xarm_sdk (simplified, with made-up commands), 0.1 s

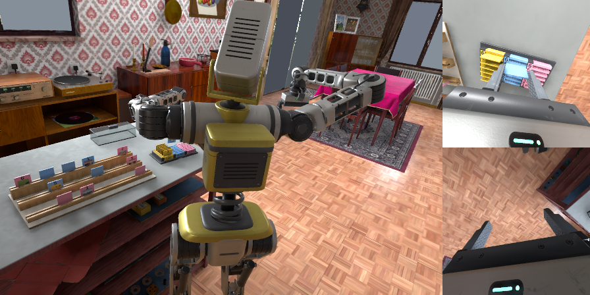R 350 -356 270, 0 0 -100, 0 100 0, 110. L 566 149 93, -7 11 -99, 51 -85 -12, 47. Base. Camera -728 207 684, 87 -21 -44, -19 -98 10
right.set_servo_cartesian([349.8, -355.9, 270.4, -179.9, 0.0, 179.9])
right.set_gripper_position(850)
left.set_servo_cartesian([566.4, 149.1, 92.6, -172.8, 0.2, 31.1])
left.set_gripper_position(366)
base.move(0.0, 0.0, 0.0)

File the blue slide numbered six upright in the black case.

right.set_servo_cartesian([349.8, -356.0, 270.3, -180.0, 0.0, 179.9])
left.set_servo_cartesian([566.2, 148.8, 80.3, -173.0, 0.1, 31.1])
left.set_gripper_position(329)
